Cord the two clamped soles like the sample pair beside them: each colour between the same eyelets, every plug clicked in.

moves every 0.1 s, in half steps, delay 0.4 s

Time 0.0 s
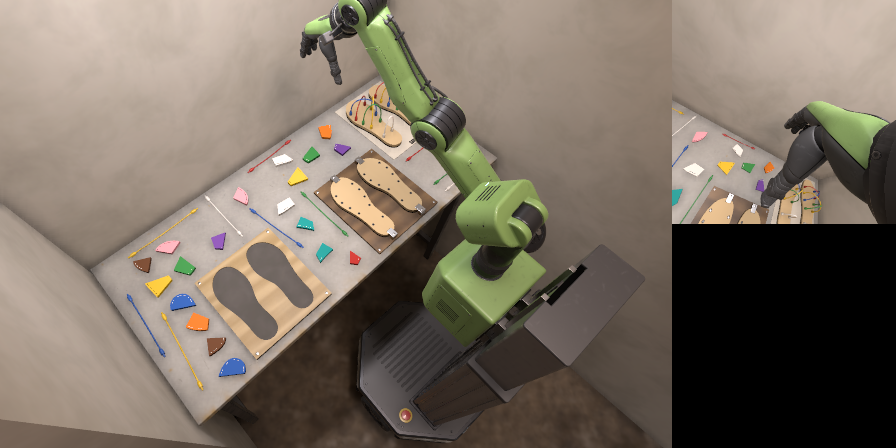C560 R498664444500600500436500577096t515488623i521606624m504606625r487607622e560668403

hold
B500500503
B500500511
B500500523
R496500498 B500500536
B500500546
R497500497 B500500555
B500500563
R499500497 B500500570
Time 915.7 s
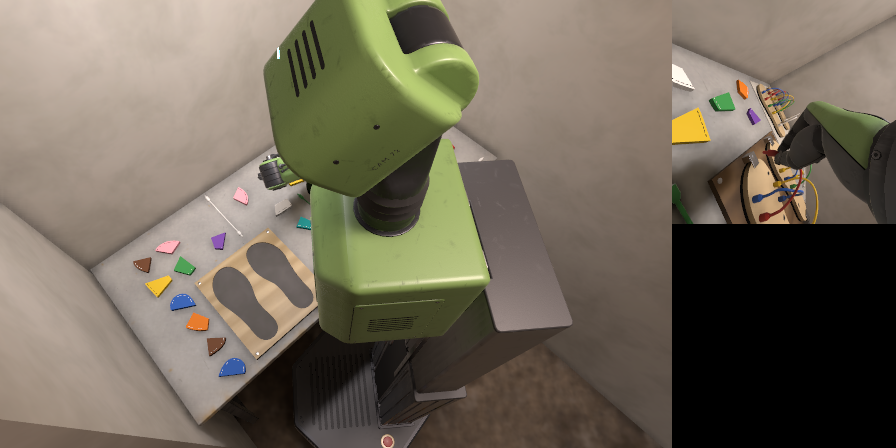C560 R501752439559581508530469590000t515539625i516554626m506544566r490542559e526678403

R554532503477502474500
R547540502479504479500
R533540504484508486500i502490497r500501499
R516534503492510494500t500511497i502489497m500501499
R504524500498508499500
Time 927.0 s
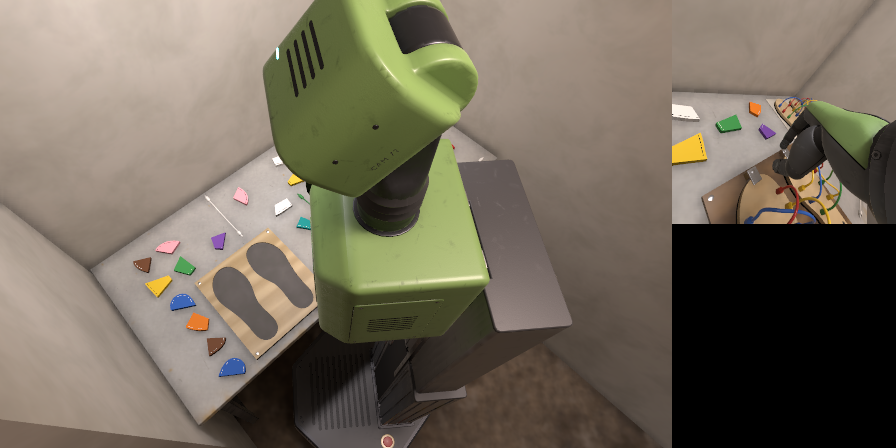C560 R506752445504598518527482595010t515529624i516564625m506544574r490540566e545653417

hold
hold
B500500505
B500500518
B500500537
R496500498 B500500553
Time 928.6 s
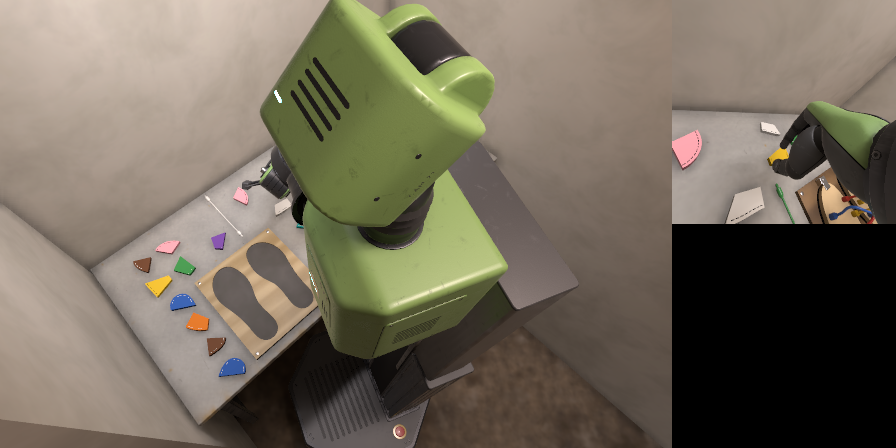C560 R467754432497598518503482598010t515529624i516564625m506544574r490540566e514656415

hold
Ri499502500
Rt500493502i499510502
Rt499479502i498525502
Rt500467500i500535499
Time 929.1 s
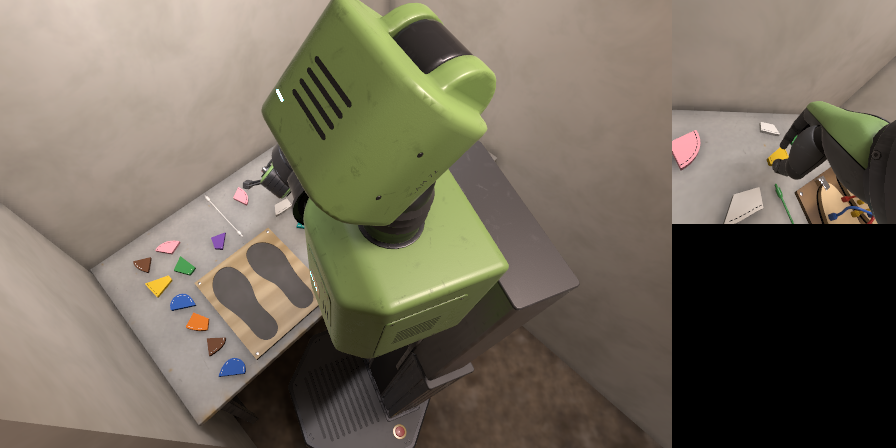C560 R467754432496598518504482598010t515529624i516564625m506544574r490540566e514656415

Rt500466497i501531496
hold
hold
hold
hold
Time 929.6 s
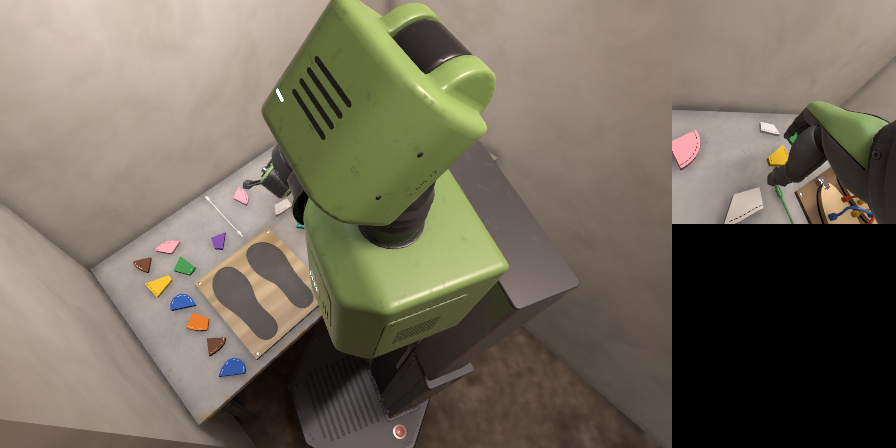C560 R467754432496598518504482598057t515499625i515598626m506544574r490540566e514656415

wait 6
R505504498499502502500t500510502i499488502
R508508497499506502500t500516501i499482497
R510510498499506502500t500515499i500484496
R508510497498506504500t500511495i500487487
R511512496497506503500t500509488i501488485
R511514494497508503500t501511484i501489488
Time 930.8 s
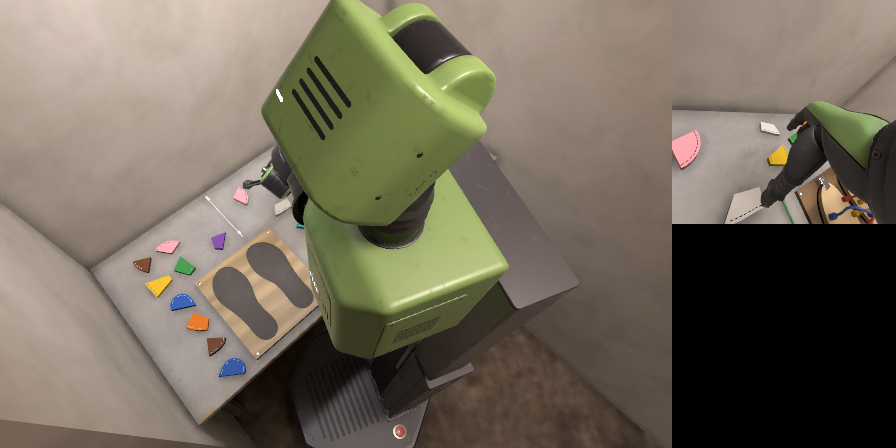C560 R468754432496598517505483598064t515493624i515599625m506544574r490540566e515657414

R513516495497510505500t501510487i502490495
R513518495497510505500t501512492i501490499
R516520494496510505500t501510497i501495500
R516520494496510505500t501511499i500495500
R516520494496512505500t500501500i500499499
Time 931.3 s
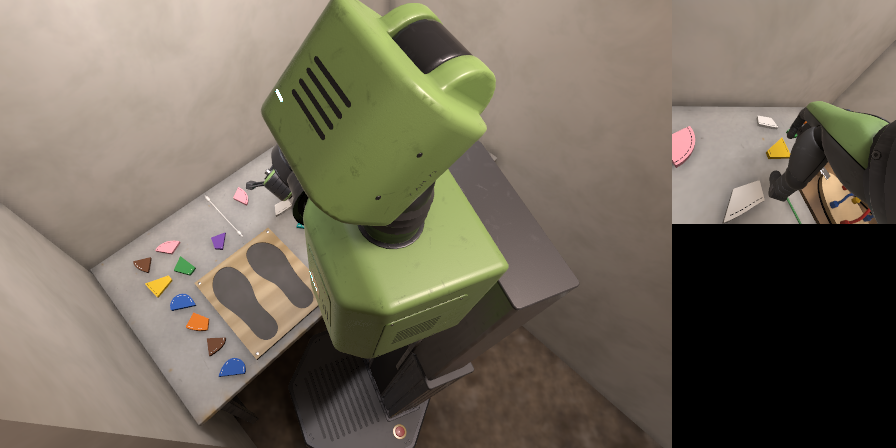C560 R470758431494599516512485598031t516514611i516575608m506544574r490540566e517659412

R514520493497510505500i501496499m500500498r500500498
R514518493496510505500t500499500i500497500m500500501r499500500
R516518494497510505500t500503500i500498501m500500501r500500501
R513518495497510505500t501504500r500500501
R511518494496508505500t500501500i500499500
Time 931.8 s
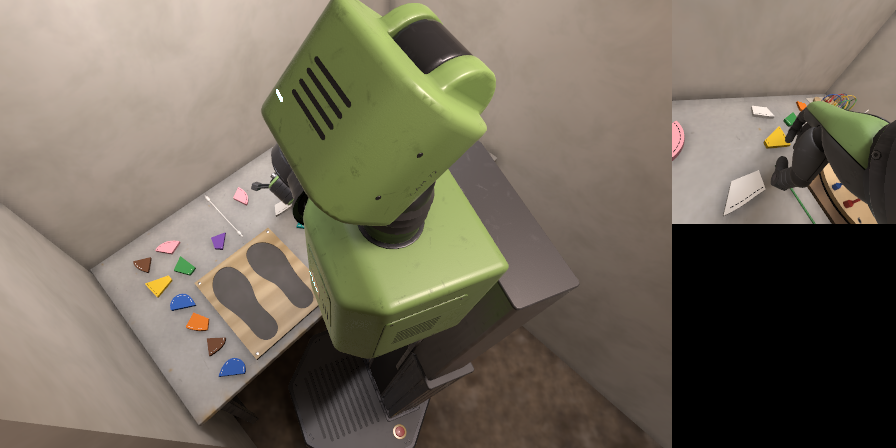C560 R474763430491599513522489597015t517526606i517567607m506544574r490540566e520663409

R511514496498506504500t501502499i501496498m500500499r500500498
R508510497499506502500t500500499i500499500m500500501r500500499
R506508496499504502500t500503499i500497499m500500499r500500499
R506508496499504502500t500501501i500502501m500500501r500500501
R505506498499504502500t500501501
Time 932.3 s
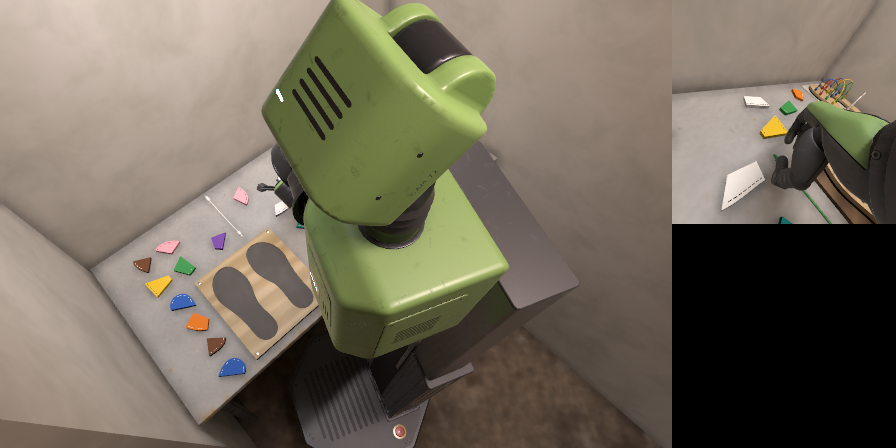C560 R478768428488599511531494595012t517527606i517565608m506544574r490540566e522665406

R503504499
R503504499
hold
R501502498499502502500
hold
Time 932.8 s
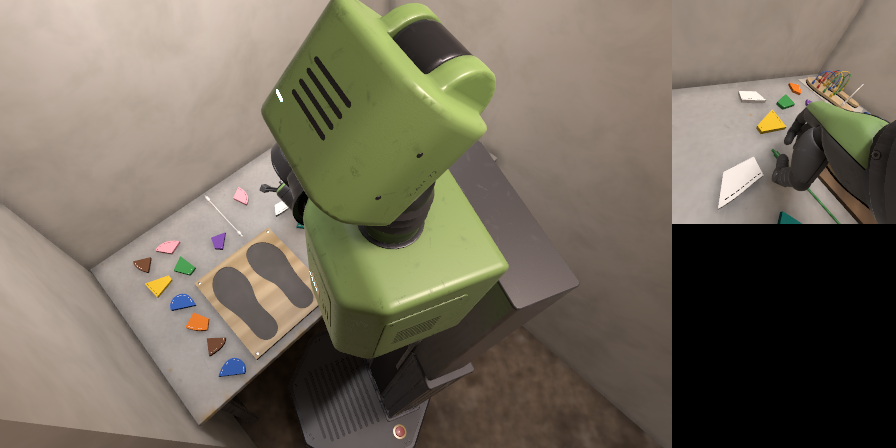C560 R479770428486599510535495594010t517529606i518564608m506543574r490540566e522667405

hold
hold
R502510505
R507520510498500499500
R506528511496500498500
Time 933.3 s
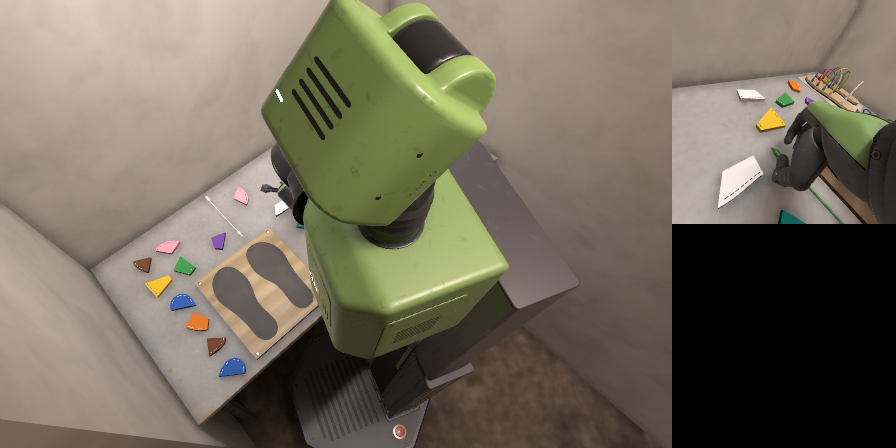C560 R480770428486598510536496593010t517529606i518565608m506543575r490540566e522667405

R504530511
R499526506499500497500
R498520504499500497500
R497516501
R500510500
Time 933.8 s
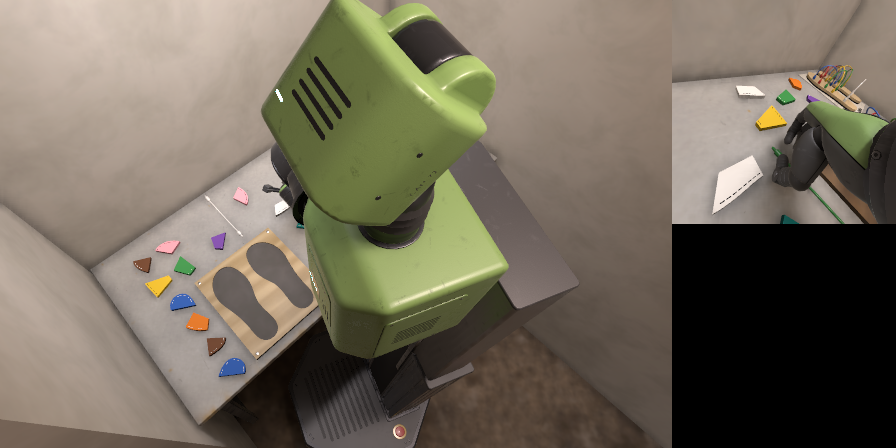C560 R480775430486599508536497593010t517529606i518565608m506543575r490540566e521670402

R500506500500502500500
hold
R500500500500500500500
hold
R500500500
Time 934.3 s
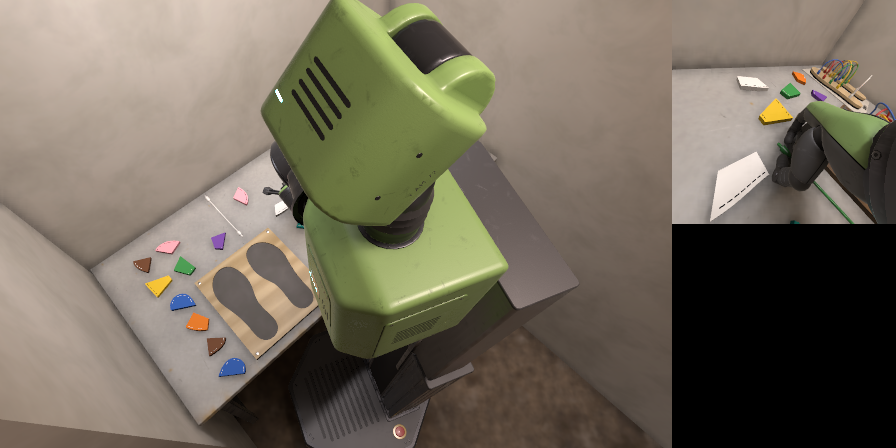C560 R480780430488599507536497593010t517529606i518565608m506543575r490540566e520673400

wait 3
R500502500
R500504500
R499504502t500504501i500496500
Rt500504501i500495500
Ri500495500
Ri500495500
Rt500502501i501495500
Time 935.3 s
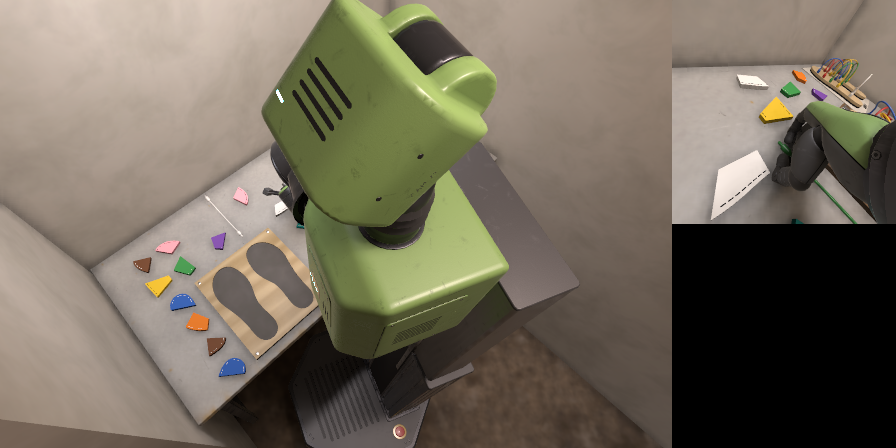C560 R480780430488599507536498593009t518530606i518564608m506543575r490540566e519674399

R500502504t500502501i501495500
Rt500500501i500499500
Rt500500499i500499498m500500499r500500499
Rt500502499i500498498m500500497r500500497
Rt500502499
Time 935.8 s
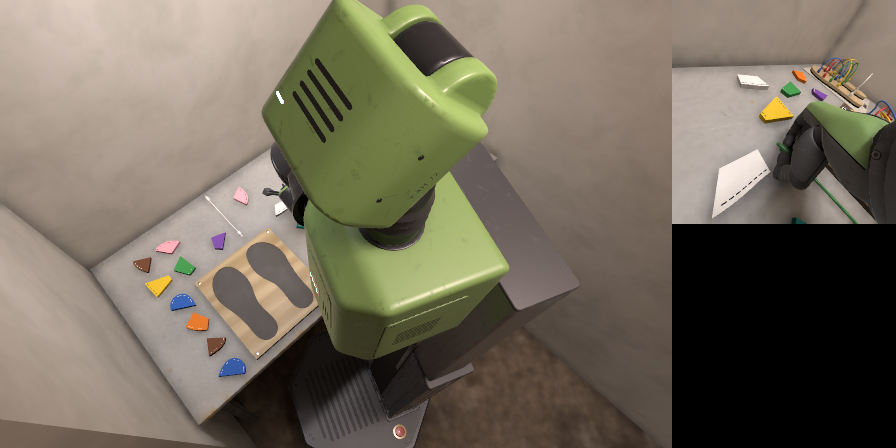C560 R480780430488599507536498593002t518534606i519557608m506543575r490540566e520674399

R501500503t500503499i500497499m500500497r500500497
Rm500500497r500500497
R499502502i501496499m500500497
R499502502m500500497r500500497
Rt500502500m500500497r500501497
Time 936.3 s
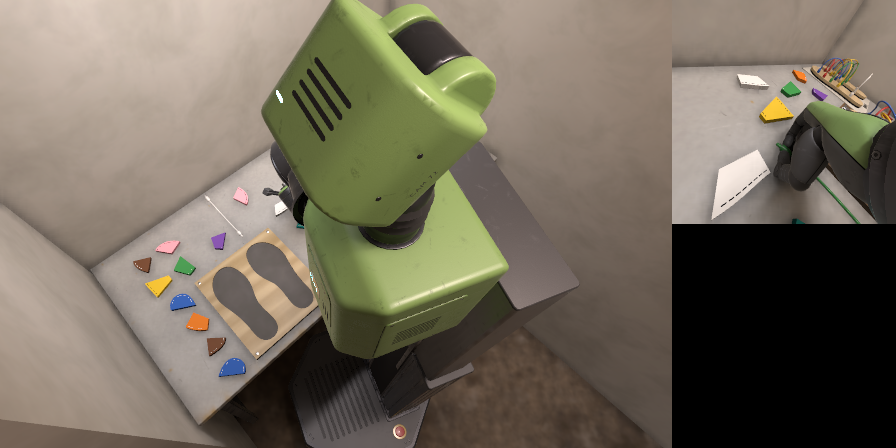C560 R480780430488599507536498593000t518535605i519556607m506544572r490540563e519674399

Rm500500497
hold
Ri500497499m500501498r500501499
R499496502
R499486502
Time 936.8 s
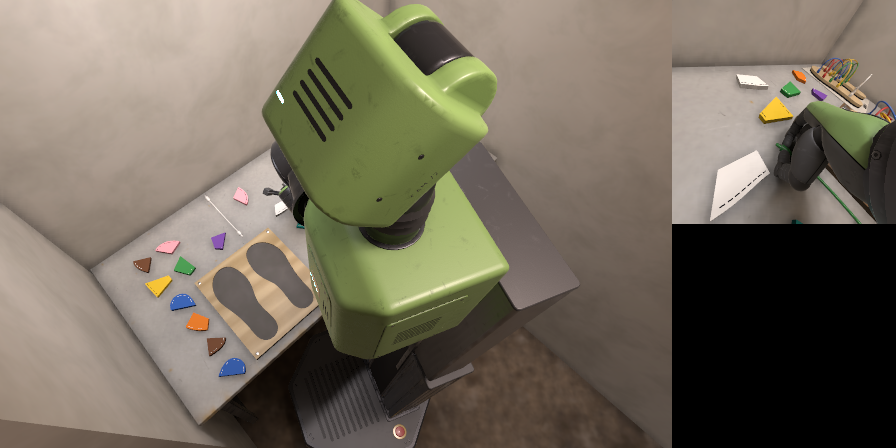C560 R480780430488599507536498593000t518535605i519556607m506544566r490541558e519674399

R499468502504498502500t501504499i501496499m500500499
R503450499505498504500
R510432498506496505500
R515420496506496505500
R520418490508498502500
R525418485512502497500
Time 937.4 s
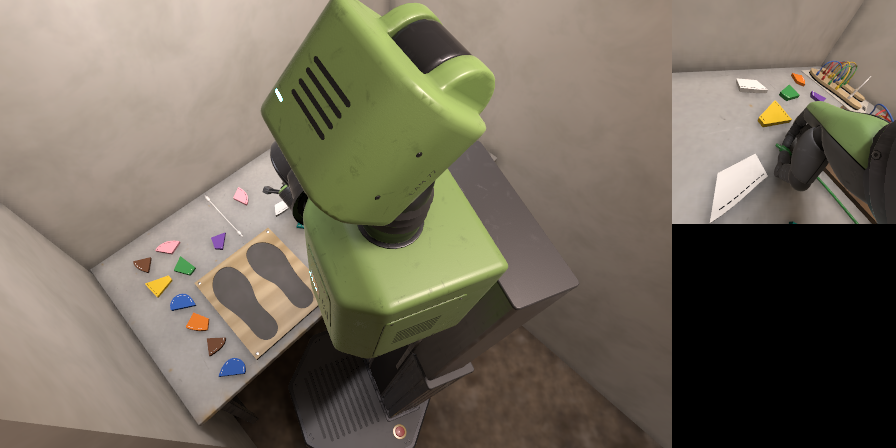C560 R480776431487599509535496593000t518535606i519556608m506545565r490542558e522669403

R528420482516504494500
R531422481519506491500
R527424479520506490500
R515428478518500491500
R479448475505488494500
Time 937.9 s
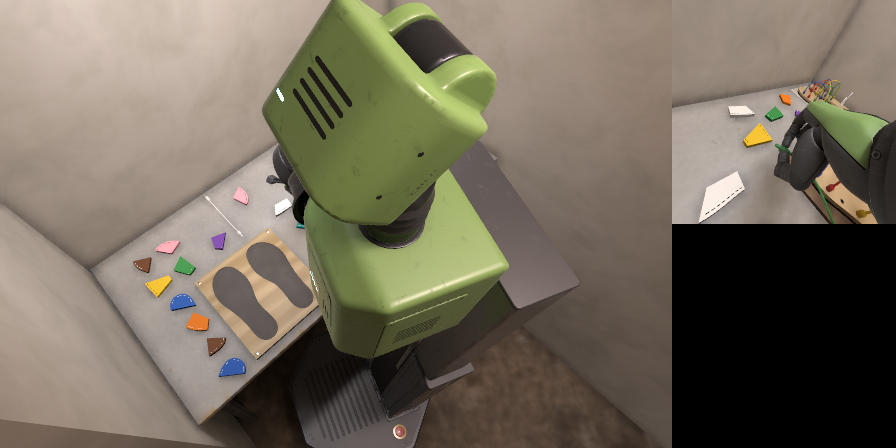C560 R485754429486597517535488593000t518535606i519556608m506544564r490542558e524652414

R443472471495476496500
R423482467491470496500
R420482463491470496500t501503499i500496498
R424482460493470497500t501502499i500497498m500500501r500500501
R426480459492470498500m500500502
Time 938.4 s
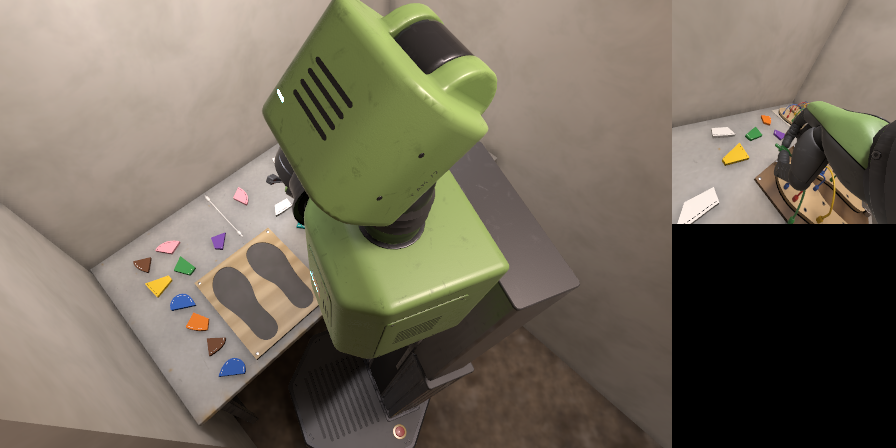C560 R487737423491596528530476592000t518535606i519556608m506544564r490542558e520646418

R430480456492468498500m500500503r500499502
R429480454492468498500i500498499
R430480452491468500500
R430480450491468500500
R433482449491468500500
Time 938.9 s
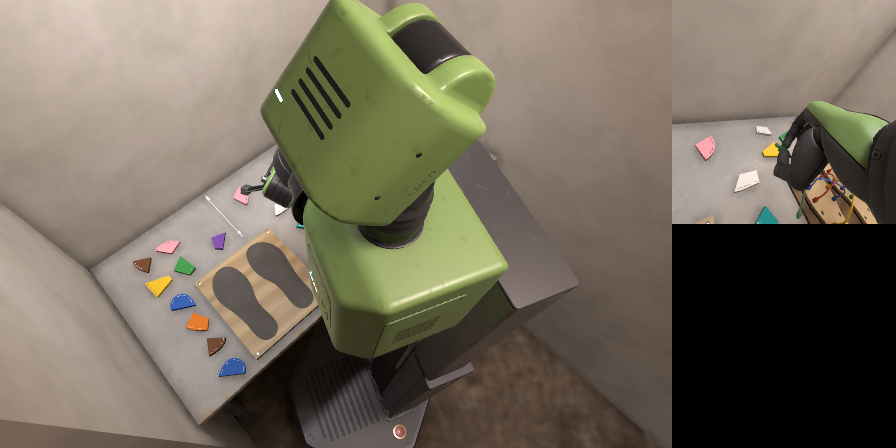C560 R466733412488598517502483598000t518535606i519555608m506544565r490542558e510645420

R434486447491466500500
R436490444491466500500
R437492442491466500500
R438496443491464500500
R440500444491464500500
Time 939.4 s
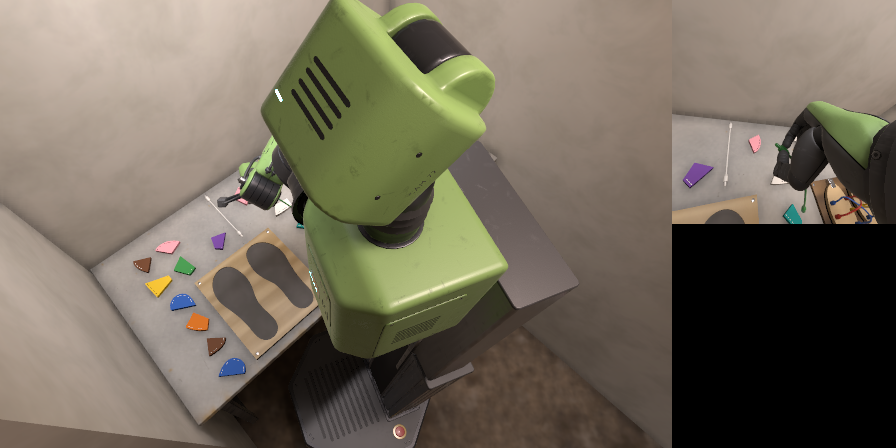C560 R448728399486599506473491596000t518535606i519555608m506544567r490541560e502647421

R443504443493464501500
R447506443493466501500
R456506451494470504500t500504499i501497499
R467506463496476505500t500504498
R479504475497484503500m500500499
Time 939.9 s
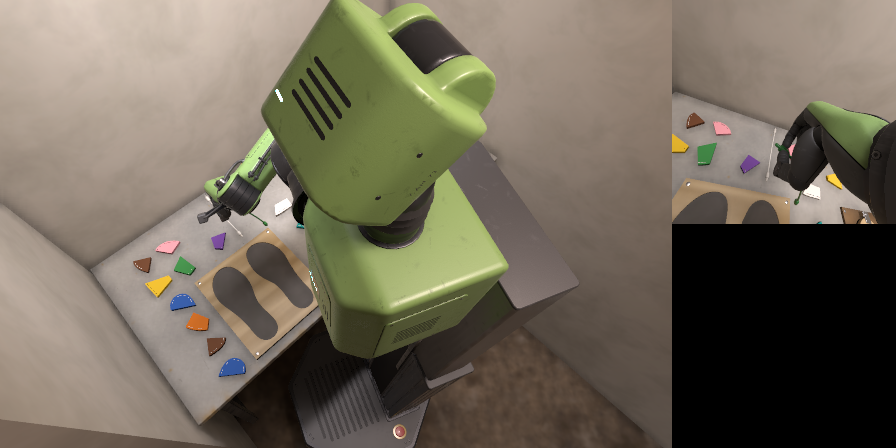C560 R431727383487599493443498582000t518535606i519555608m506544567r490541560e501657415

R487502485499490502500t500503499m500499500
R493500492
Ri500497499m500500501
Rr500500501
hold
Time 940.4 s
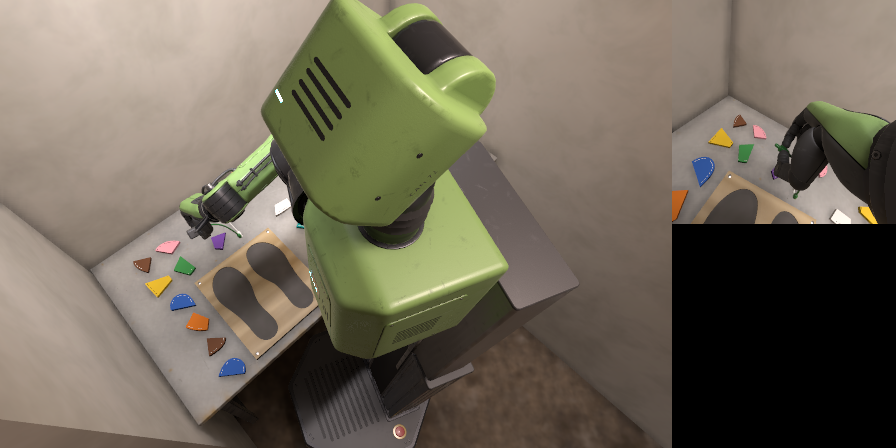C560 R422728372487598486427500568000t518535606i519555608m506544567r490541560e501665410

hold
hold
R502500501
hold
hold
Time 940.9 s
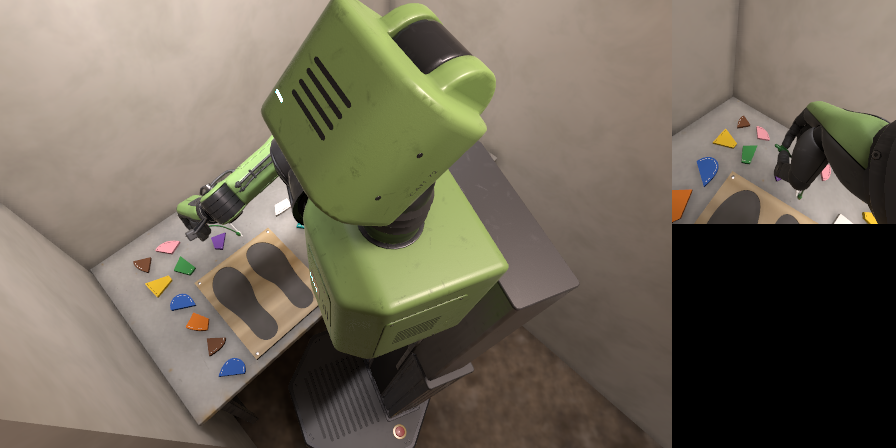C560 R421728372487598486426500567000t518535607i519555609m507544568r490541560e501666410

R501500498
hold
hold
B496500500
B485500500
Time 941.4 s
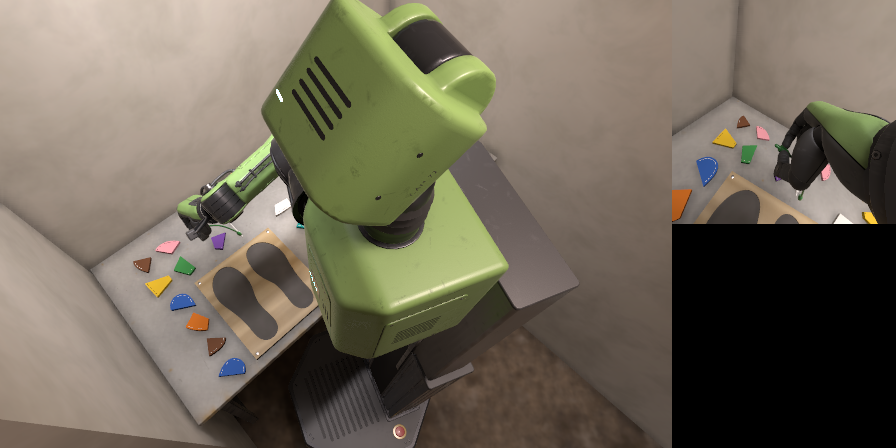C560 R421728372487598486426500567000t518535607i519555609m507544568r490541560e501665410

B469500500
B455500500
R512496503499500502500 B446500500
B444500500
B447500500
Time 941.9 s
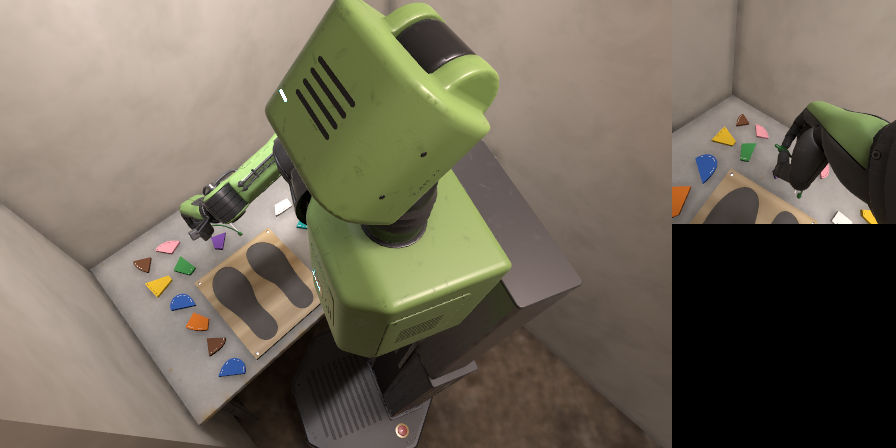C560 R426729373488598486426500567000t518535607i519555609m507544568r490541560e507666412

B456500500
B469500500
B485500500
B497500508
B502500525
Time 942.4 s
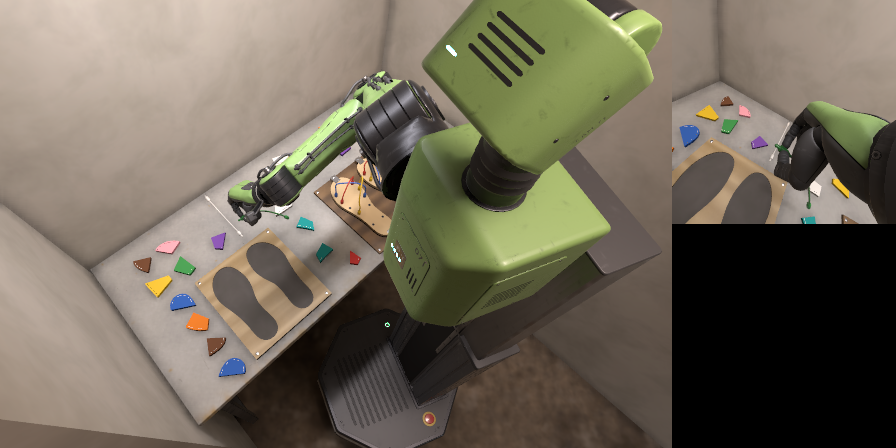C560 R454728384487598486426500567000t518535607i519555609m507544568r490541560e533666422

B501500544
B500500555
B500500554
R503498499 B500500544
B500500526
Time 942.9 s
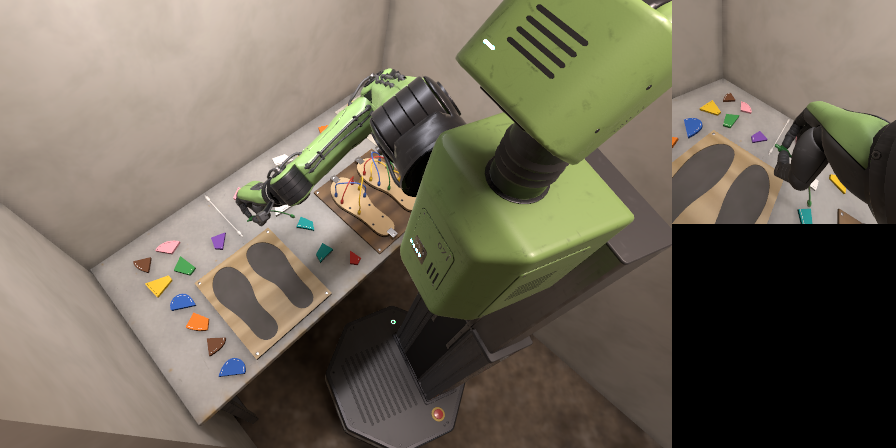C560 R452729377488598485422500562000t518535607i519555609m507544568r490541560e530666421

B497500508
R503500503 B487500499
B473500498
B460500499
R509496504 B450500499
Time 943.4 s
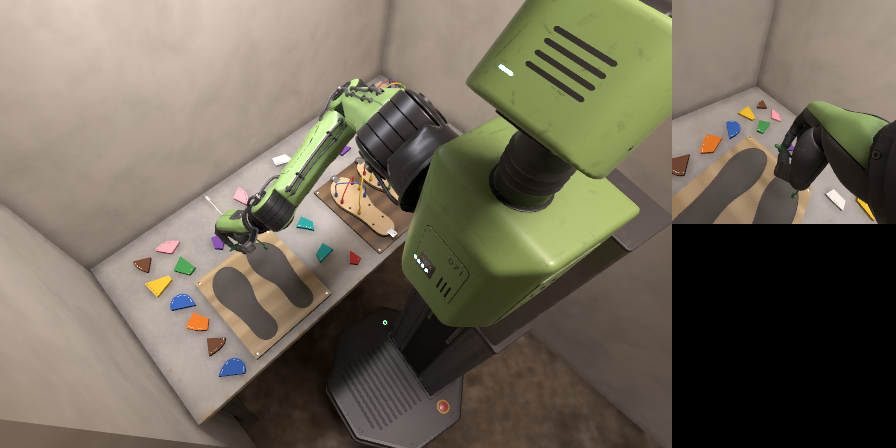C560 R446729362490598484414500551000t518535607i519555609m507544568r490541560e517666415

B442500499
B438500500
B437500500
B441500500
B446500500
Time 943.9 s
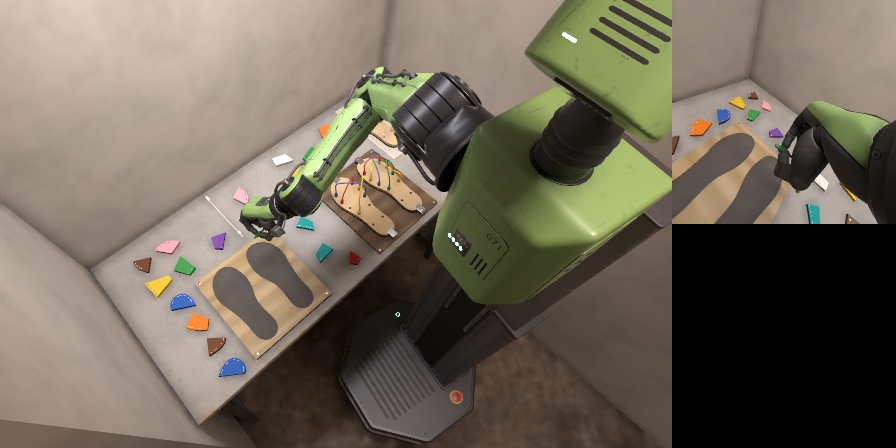C560 R465729374490598484414500552000t518535607i519555609m507544568r490541560e536666427

B456500500
B467500500
B481500500
hold
hold
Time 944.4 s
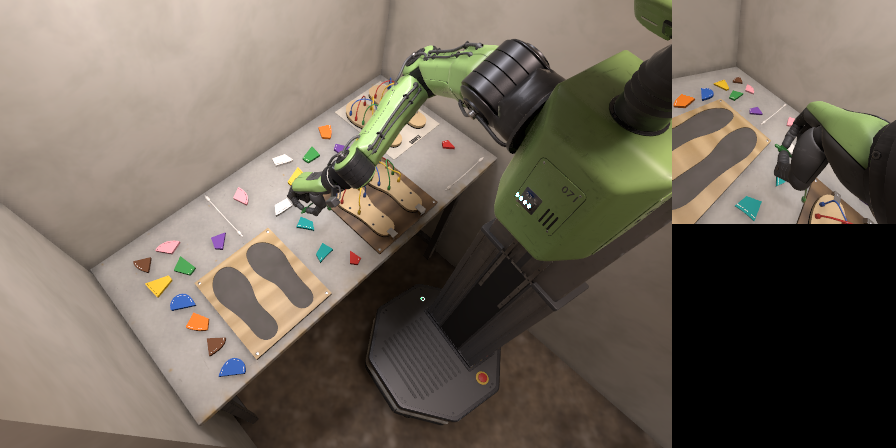C560 R491728390490598484414500552000t518535607i519555609m507544568r490541560e562665443

hold
hold
hold
hold
hold
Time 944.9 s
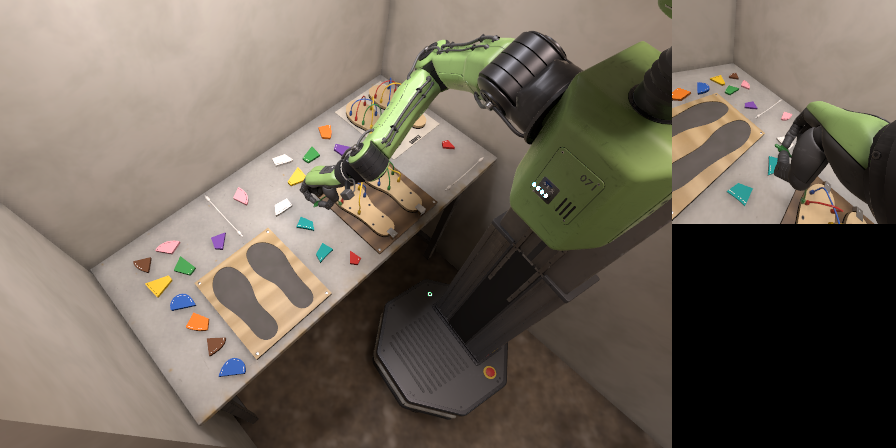C560 R494729392490598484414500552000t518535607i519555609m507544568r490541560e566665445

hold
hold
R498502504
R493504510499500502500
R485508522498502504500
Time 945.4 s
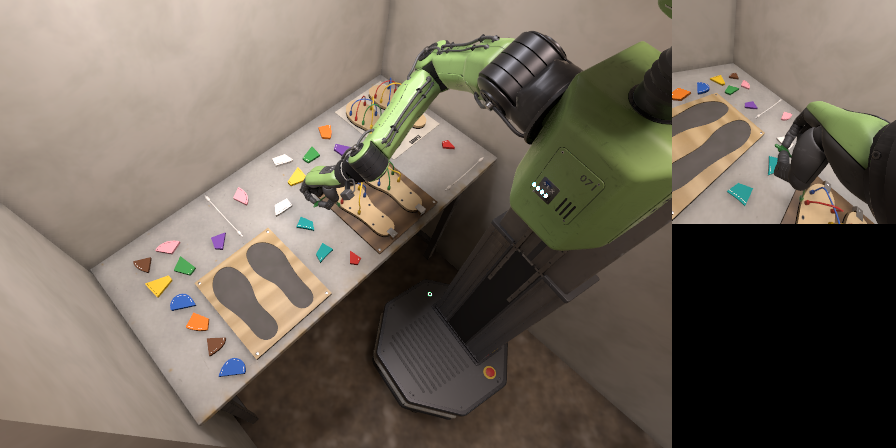C560 R495729392490598484414500552000t518535607i519555609m507544568r490541560e566666445

R478512534496504505500
R467516547494504508500
R460520558492506507500
R454522562494506508500
R454528556497506505500
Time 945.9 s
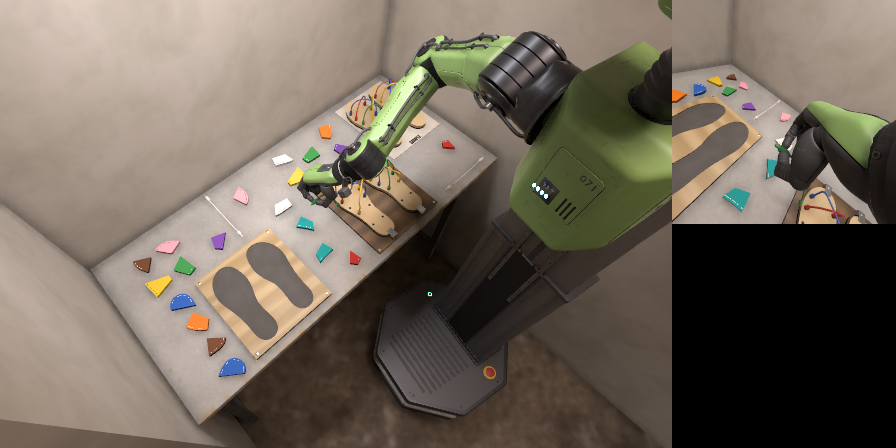C560 R492730397488598482415499553000t518535607i519555609m507544568r490541560e563662448

R459540527501508503500
R467554496503508497500
R474560466505504494500
R478562452502502490500t501503498
R474564455500500491500i500497498r500500499
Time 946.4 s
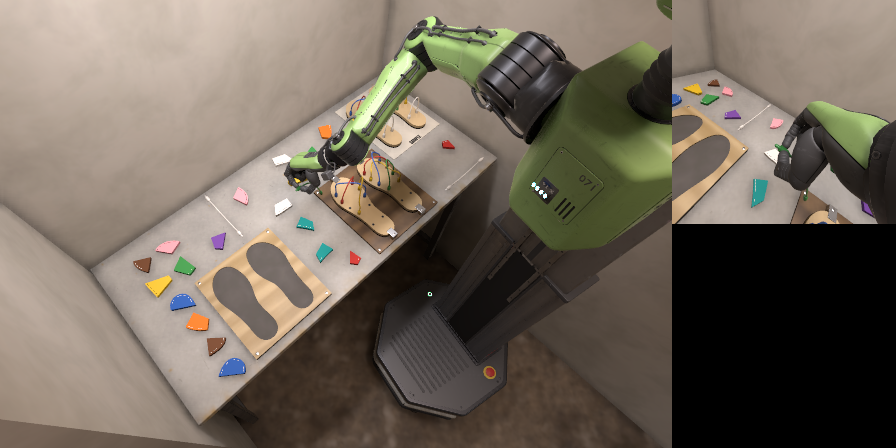C560 R480738410482596479418497558000t518535607i519555609m507544568r490541560e560659449

R469566462498500490500t501505498i500496498m500500499
R469564462497498492500t501505498m500500498r500501498
R473562459495498491500i501496498r500501498
R479560464496498494500m500500498
R484556473495498496500
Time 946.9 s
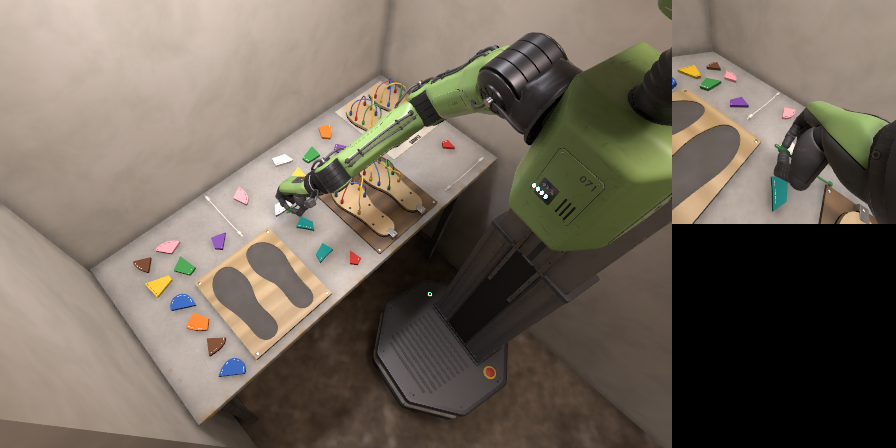C560 R474756400489598481419502559000t518535606i519555608m507544567r490541560e561682427

R488546483497498497500
R493534492
R495524496498500499500t501504498
R499516497t500503499i500497499m500500501
R498506499m500500502r500499501
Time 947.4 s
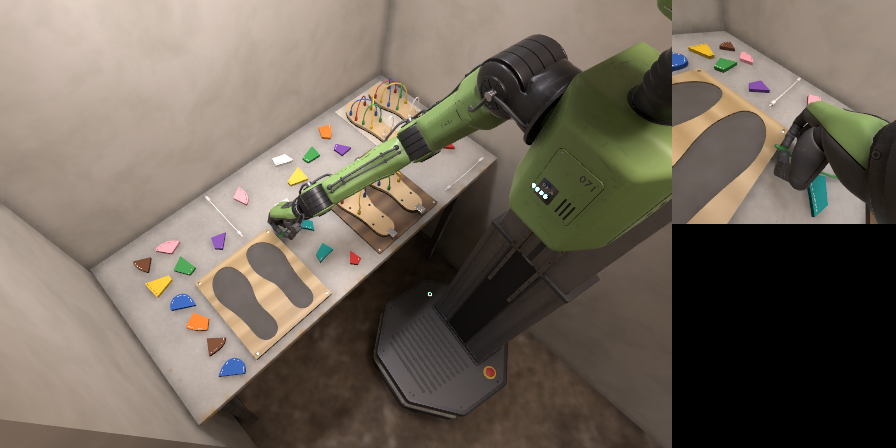C560 R469771391495597477419509557000t518535606i519555608m507544565r490542558e555690410

R500502500500500500500t500502499i500498499
Rt500501499i500499499m500500499r500500501
Rt500499500i500501500r500501499
R499500502t500498500i500502500
Rt501496501i500503500
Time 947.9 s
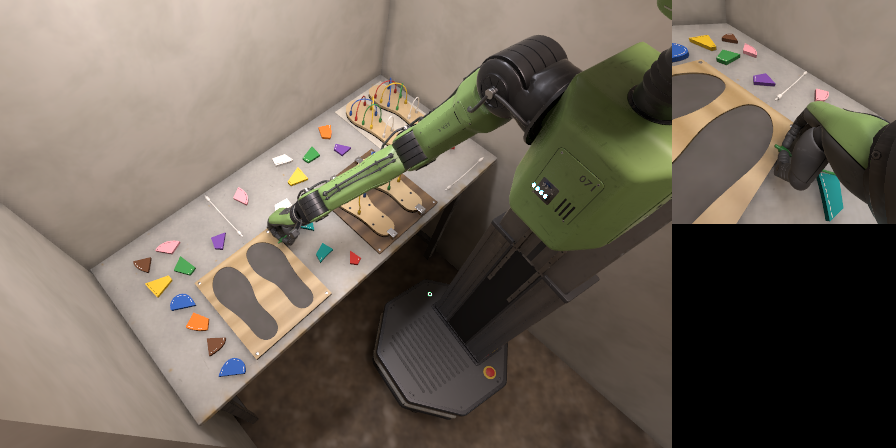C560 R468775390496597476418510557000t518535607i519555609m507544566r490541559e553690407

Rt501495500i500504500
Rt500497500i499506499m500500504r500499504
Rt499500499m500500506r500499505
Rt499501500m500499507r500499506
Rm500500505r500499505
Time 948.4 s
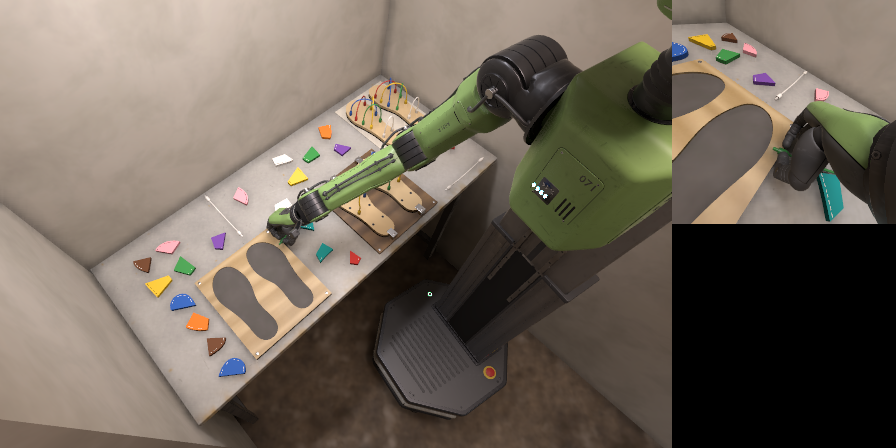C560 R468775390496597476419510557005t518531607i518559609m507544565r490542558e553690407

Rm500500504
hold
hold
R500494500
R500488500
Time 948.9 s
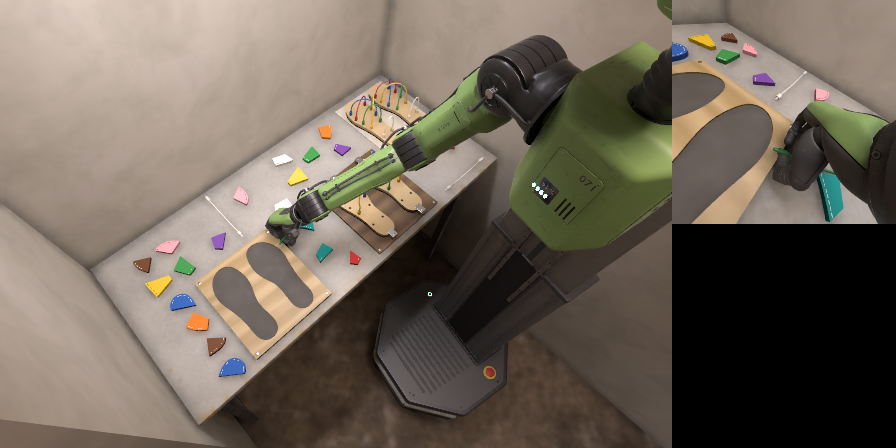C560 R468775391496597476419510557008t517531607i518564608m507543573r490540565e553690407

R501478498502500501500
R501468498501500503500
R501464498501500503500
R503468499502502501500
R500476500502502501500
R500484500
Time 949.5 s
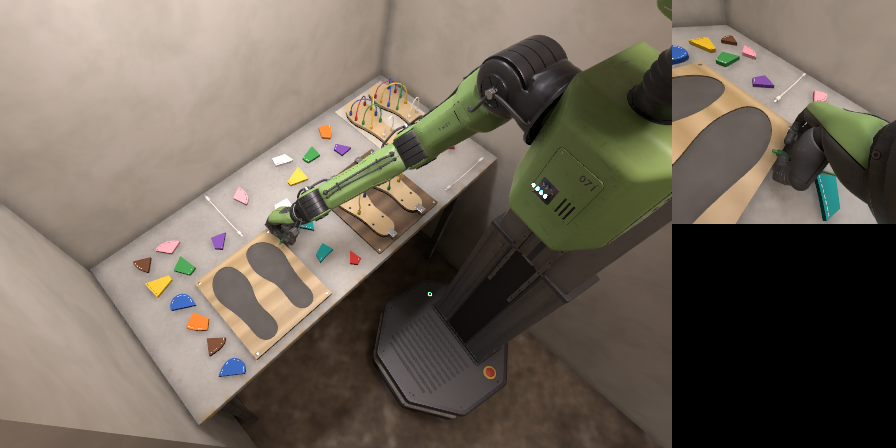C560 R468772390495597477419510557008t517531607i518564608m507543574r490540566e554690410

R501492498
hold
hold
hold
Rt500499501i500501502
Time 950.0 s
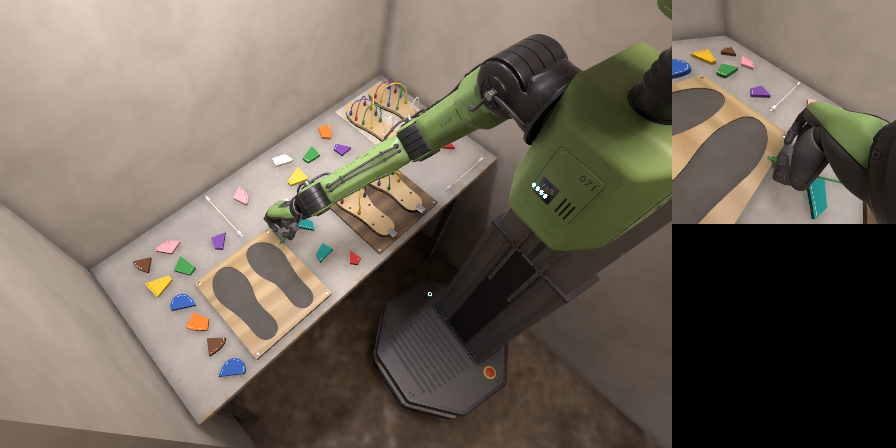C560 R468765391494597478419508558008t517531607i518564608m507543574r490540566e555689413

Rt501493509i498509511
Rt501477517i497525517
Rt500465516i498534514
Rt499467508i500528505
Rt497479500i501518498
Rt497490498
hold
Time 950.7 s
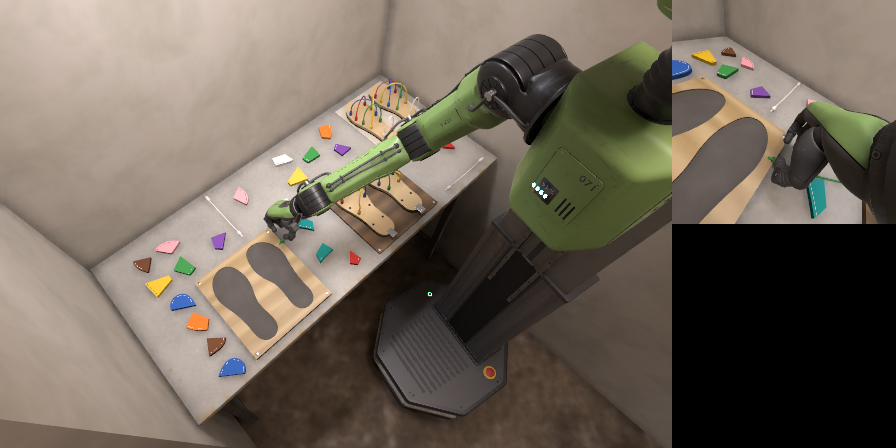C560 R468765390494597478419508558030t518517620i515581623m507544574r490540566e556689413

Ri500504499
hold
R501498503499498502500t500508501i499491501
R501496507497498505500t500516501
R504494511496498509500t500515501i500486501
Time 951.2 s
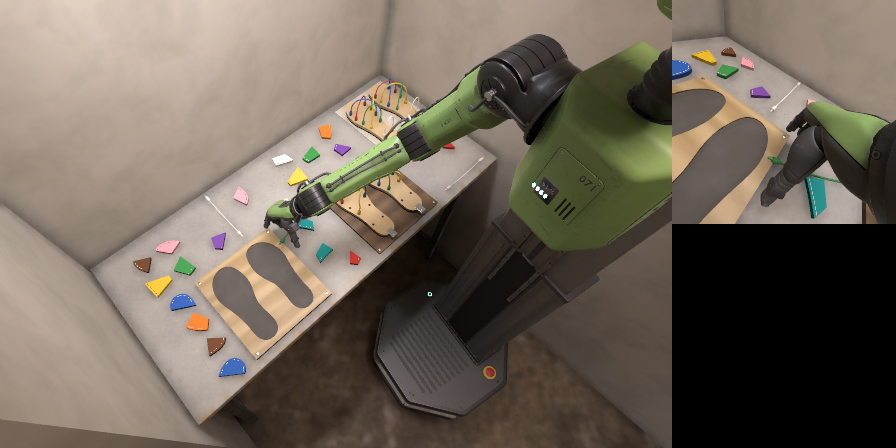C560 R468765390494597478419508558070t515488623i515603625m507544574r490540566e556689413

R506494511494498508500t500512500i500488500
R504496511493496510500t500513500i500489500
R502496510490496511500t500514500i500489500
R504498511488496512500t500512500i500488500
R507496510485496513500t500510500i500488500
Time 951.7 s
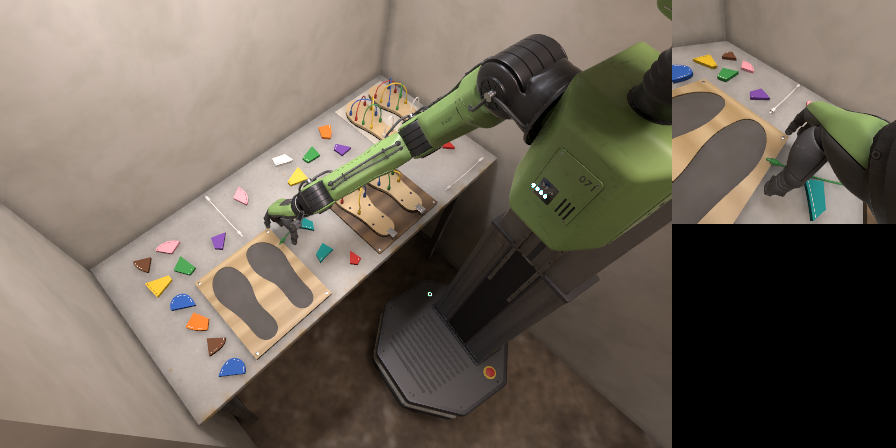C560 R468764392490597476418506557049t515503624i515592626m507544574r490540566e558688417

R507496510486496511500t500509500i500488500
R506498507486496511500t500508500i500489500
R504500506484496510500t500508500i500494500
R506500507484496510500t500503500i500496500
R506502507485496509500t500504500
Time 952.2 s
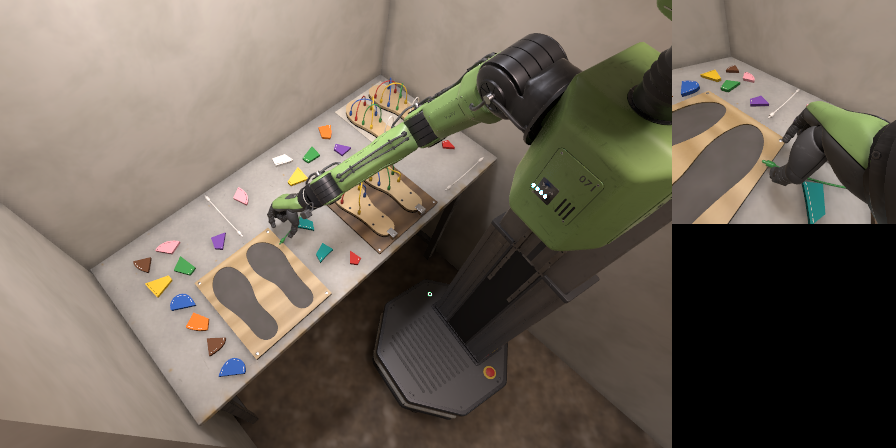C560 R469763394481592465415503553023t515520624i515573626m507544574r490540566e561685423

R506504507485496509500t501503499i501494499
R506504507485496509500t500502500i500499500
R506502507486498507500
R506504507486498507500
R506508505486498507500i500501500
